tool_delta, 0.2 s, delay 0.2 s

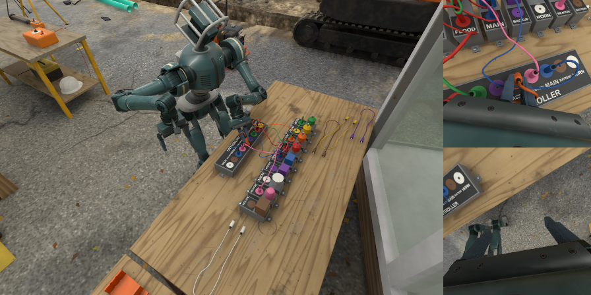R -234 753 730, 0 100 0, -76 0 -65, 110. L 87 907 879, 30 78 -55, -89 2 -45, 14. Base. Camera 988, -3 74 67, 100 4 0

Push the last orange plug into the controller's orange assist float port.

R500500500 L505500494500500500486 B500500500
